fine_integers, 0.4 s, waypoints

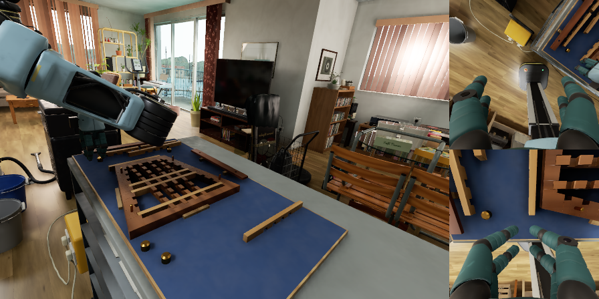R 366 -121 78, 0 0 -100, -55 -84 0, 16, tips 19 -16 131, 19 16 131, -19 17 131, -19 -16 131. L 385 144 308, 0 0 -100, 0 -100 0, 112, tips 19 66 131, 19 -66 131, -19 -66 131, -19 66 131. Base. Camera -172 -666 372, 91 21 -35, 25 -97 8
36644,-12085,7755,-30092,8978,-3,1634,1877,-1624,13120,1857,1630,13087,-1857,1675,13101,-1857,-1624,13108,38515,14442,30779,-31407,1,21,11170,1855,6611,13104,1857,-6605,13105,-1857,-6606,13105,-1857,6615,13101,0,0,0

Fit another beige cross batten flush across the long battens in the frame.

36779,-12157,2977,-30100,8986,-3,1568,1876,-1600,13122,1857,1592,13075,-1857,1685,13096,-1857,-1597,13101,38507,14433,30784,-31407,0,6,11170,1855,6611,13104,1857,-6605,13105,-1857,-6606,13105,-1857,6615,13101,-4,-6,3
